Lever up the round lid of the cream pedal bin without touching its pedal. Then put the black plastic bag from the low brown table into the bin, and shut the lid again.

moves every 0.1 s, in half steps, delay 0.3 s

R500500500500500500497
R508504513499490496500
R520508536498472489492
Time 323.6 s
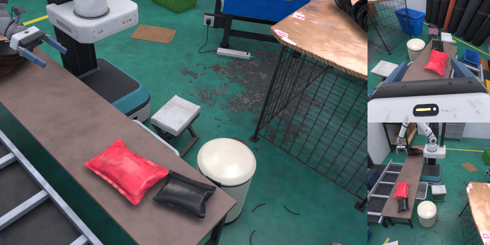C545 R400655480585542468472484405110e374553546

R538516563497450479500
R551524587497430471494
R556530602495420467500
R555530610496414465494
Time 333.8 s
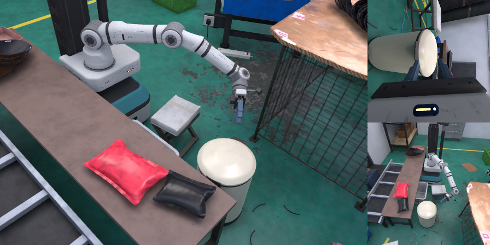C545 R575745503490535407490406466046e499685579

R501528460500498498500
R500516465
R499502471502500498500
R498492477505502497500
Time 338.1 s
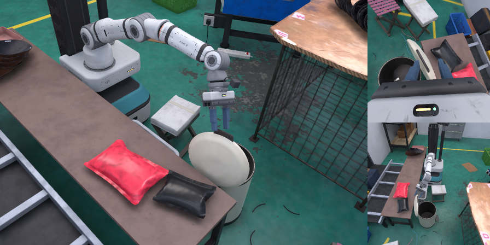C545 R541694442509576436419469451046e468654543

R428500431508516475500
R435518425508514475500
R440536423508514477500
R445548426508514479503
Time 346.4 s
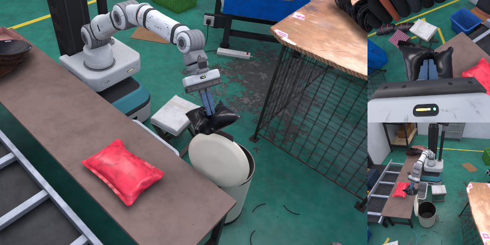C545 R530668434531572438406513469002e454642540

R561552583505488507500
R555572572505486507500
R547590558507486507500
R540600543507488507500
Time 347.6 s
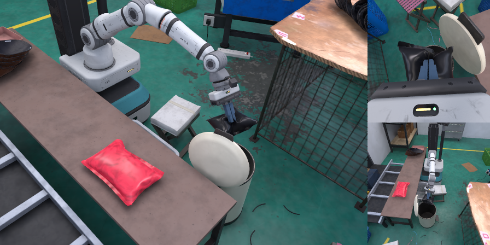C545 R557711466534581453415505447002e466643552

R507612483
R509612483500494502500
R509608483
R510606486
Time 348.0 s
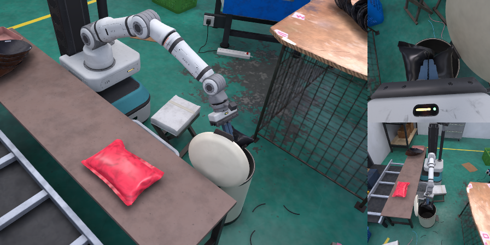C545 R559735463535583457419503442002e471654546

R512602486500500500500
R515602484
R517598483
R517594481
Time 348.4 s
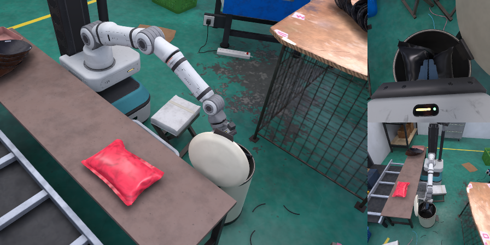C545 R561757460535584458420503440002e475669541

R512592486
R508590491
R503574496
R502554498
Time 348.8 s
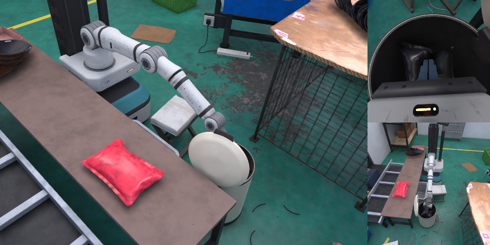C545 R564777456535584458420503440002e478690538

R500528498
hold
R500498500
hold
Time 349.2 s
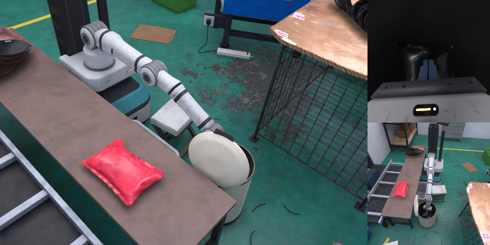C545 R564791455535584458420503440002e479707538

hold
hold
hold
R500500500500500500540
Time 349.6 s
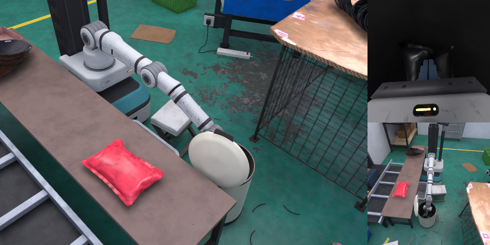C545 R564792455535584458420503440002e478709538

R500500500500500500540
R500500500500500500540
R500498500500500500539
hold
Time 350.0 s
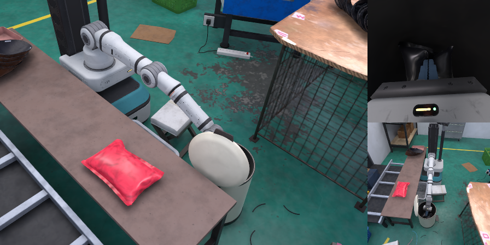C545 R564792455535584458420503440003e478709538

hold
hold
hold
R500494500
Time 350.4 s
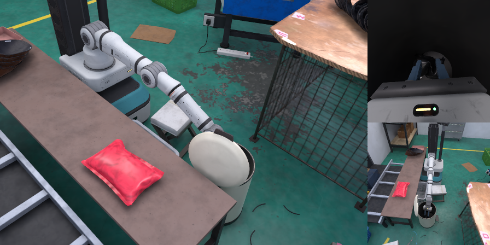C545 R564792455535584458420503440039e478709538

R500474500
R500450500
R500420500
R498402500
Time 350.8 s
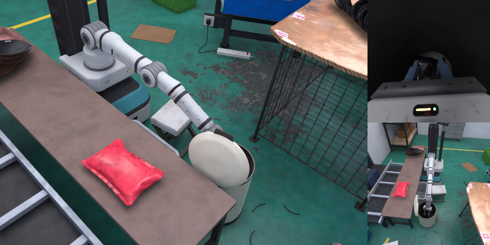C545 R564791455535584458420503440046e479709538

R498388500
R498388500
R498388502
R496388501500500502500
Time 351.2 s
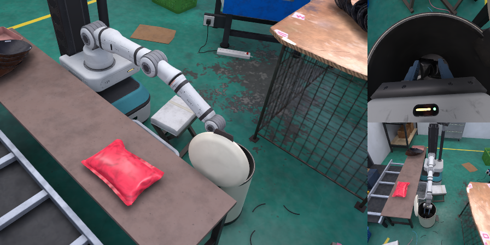C545 R564774455535584458420503440046e479695538

R489388502497500504500
R483388503495502507503
R477390506494502509500
R472392508492502509504
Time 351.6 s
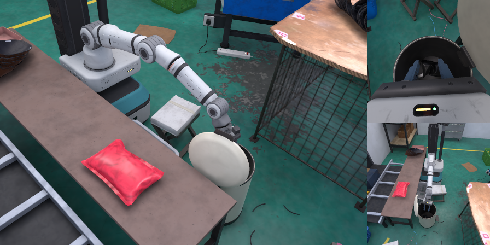C545 R564752455534584457420502440046e477678539

R466392507492504511500
R464392508490504513500
R462394508490504513500
R458394509488504512503
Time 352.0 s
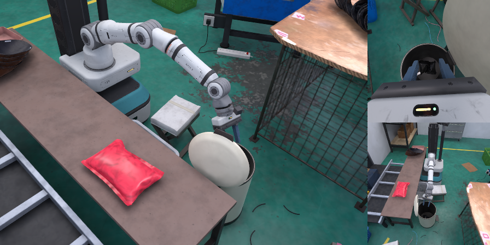C545 R559730457529583453419495441051e473663543

R456394507488504512500
R455396505488504512500
R454402498488506514500
R455414493488506514500
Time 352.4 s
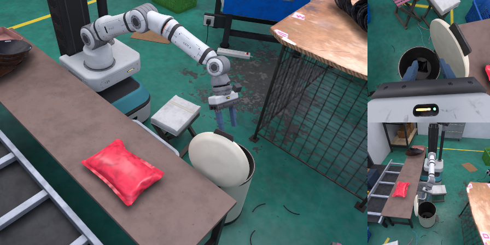C545 R551708458520581446419483444054e469649549

R463446478490504511500
R473474469491502507500
R485494477495502505500
hold
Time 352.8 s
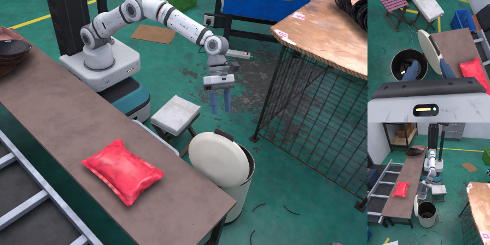C545 R542689458511578438419471449054e464639553

hold
R502504498
R504518487
R505534472
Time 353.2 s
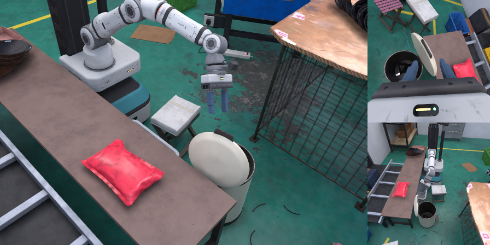C545 R539687454508577436419468451054e463640552

R506548461
R507554455
R507552457
R508546465500498502500
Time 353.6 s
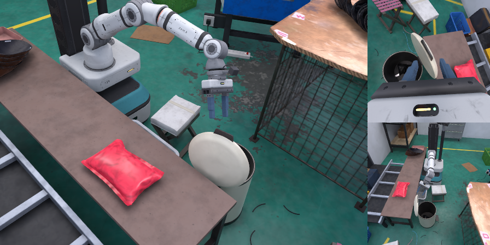C545 R540692450508577436419468450054e465643550

R516532490499496506500
R524526514498496512500
R536516540495494517500
R541516557496494522500
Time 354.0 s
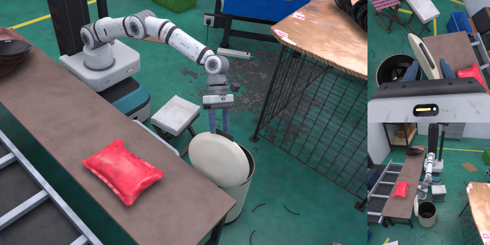C545 R541702443508577436420467450054e468653544

R549522571496490524500
R552528575496490524500
R554538578496488524500
R552544575494488523500
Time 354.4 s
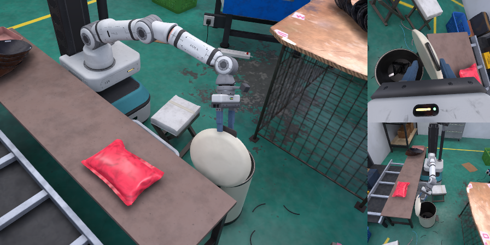C545 R549706451501576435427456448054e474659546

R549552571490486525500
R548558565488486526500
R543566560486486526500
R540572555482486523500
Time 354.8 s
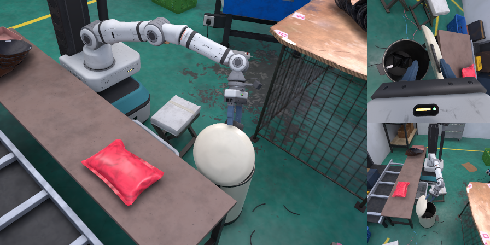C545 R560714466494573432440443444054e483665554

R536576551480484523500
R533582544480484523500
R529582535478484523500
R523580530476484520500
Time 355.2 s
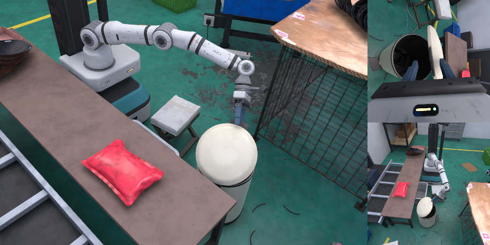C545 R568727478489563423458427446054e490675561

R516572523477484516500
R512560516482486513500
R509542508486490510500
R505530505491492507500
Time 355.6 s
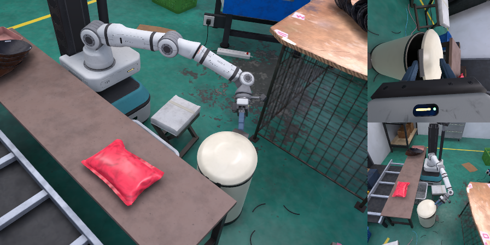C545 R574744485490549413476414454054e496688568

R502518502493496505500
R502512502495496503500
R502512500
R500506500498498502500
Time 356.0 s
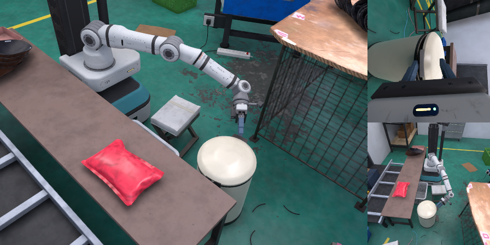C545 R576752487493540409485409461054e498695570

R500508500
R500508502497498504500
R500508500
R500506500498498502500
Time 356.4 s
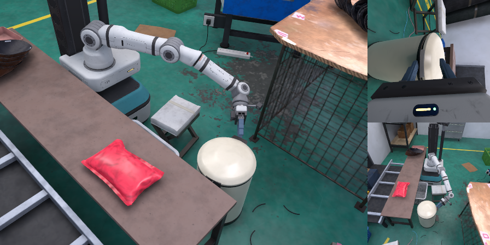C545 R576754487494538408487408463054e498697570

R500508500496500501500
R500510502495500503500
R500510502
R500502500498500502500
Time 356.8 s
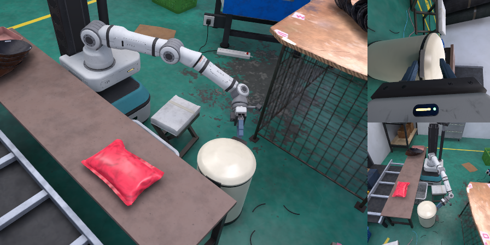C545 R576756487495537407489407464054e498699570

hold
hold
R503492521
R503482541500500500516
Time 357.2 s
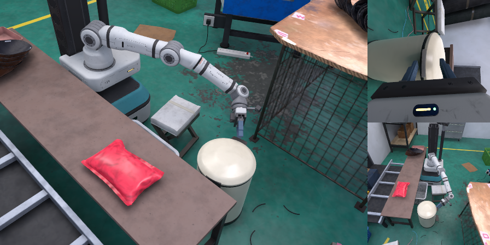C545 R576758488494535406490406466054e498702571

R505458558
R502440561500500500536
R502426559
R502426551502500500532
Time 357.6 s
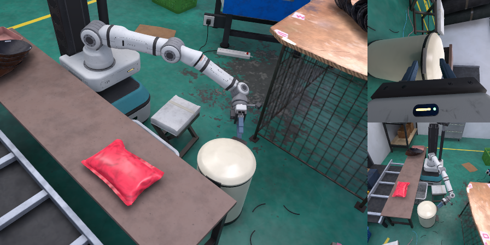C545 R577755493494534406490406466055e499699573

R500438536
R500456526
R500478512
hold
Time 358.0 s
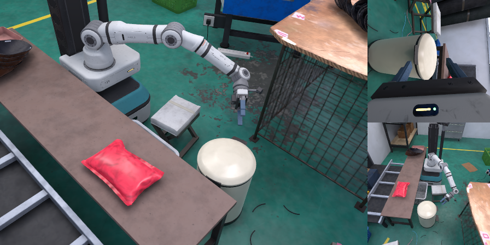C545 R577741504494535406491407466091e499683579

hold
hold
hold
hold
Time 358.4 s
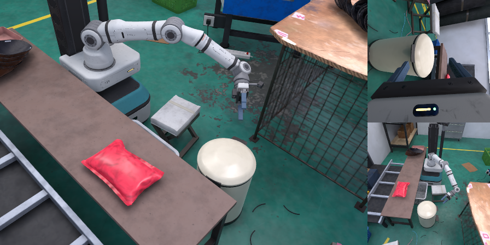C545 R577737506494535407491407466100e498678581

hold
hold
hold
hold
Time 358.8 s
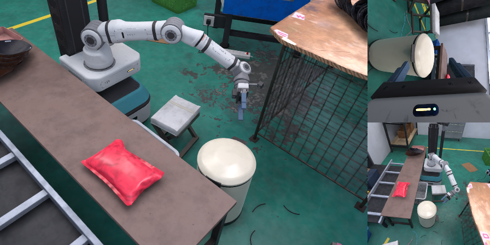C545 R577737506494535407491407466100e498678581

hold
hold
hold
hold
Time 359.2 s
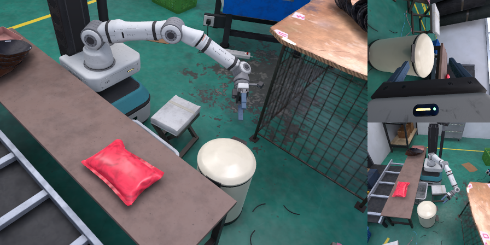C545 R577737506494535407491407466100e498678581

done
